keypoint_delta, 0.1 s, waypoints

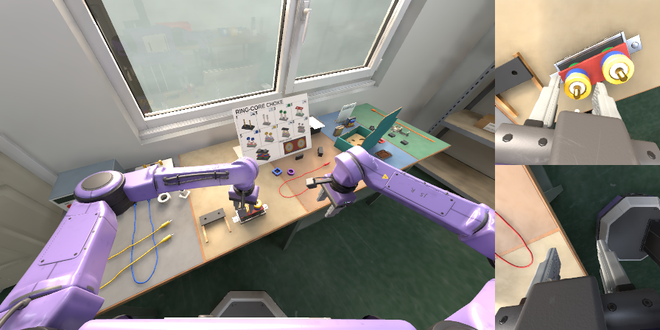R 268 510 283, 0 100 0, 18 0 -98, 51. L -12 570 311, 0 100 0, 98 0 -21, 45. Base. Head 0 47. Camera 1394, 0 73 68, 100 0 0

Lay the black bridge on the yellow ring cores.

R499500500502499496500499505 L452468496496499477506499525 B500500501 E501500
